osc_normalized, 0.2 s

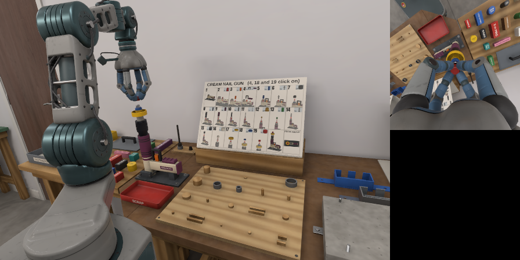R 544 160 325, -2 0 -100, 98 21 -2, 16, tips 0 -17 157, 18 0 156, 0 18 157, -17 0 157. Base. Camera -157 -351 446, 88 36 -31, 35 -93 -11

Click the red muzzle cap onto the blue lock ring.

[-0.001, 0.001, -0.060, 0.000, 0.000, 0.000, 0.99, 0.000, 0.000, 0.000, 0.000, 0.000, 0.000, 0.000, 0.000, 0.000, 0.000, 0.000, 0.000, 0.000, 0.000, 0.000]
